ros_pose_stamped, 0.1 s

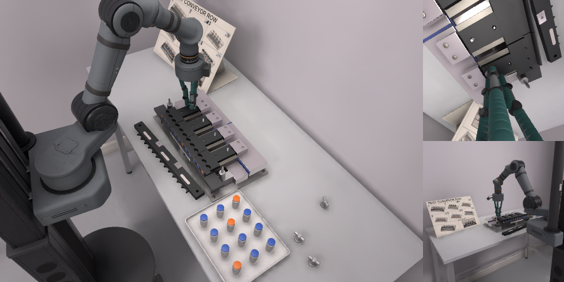R 511 198 925, 0 1 -100, -91 -42 0, 16. Base. Camera 209 -660 1746, 27 60 -75, 92 -40 1
pose: {position: {x: 0.5113, y: 0.1979, z: 0.9250}, orientation: {x: -0.841, y: 0.541, z: 0.003, w: 0.001}}
gripper: {position: 0.0161}
base: {forward: 0.0000, left: 0.0000, turn_left: 0.000}

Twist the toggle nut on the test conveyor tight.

pose: {position: {x: 0.5127, y: 0.1962, z: 0.9250}, orientation: {x: -0.682, y: 0.731, z: 0.002, w: -0.002}}
gripper: {position: 0.0000}
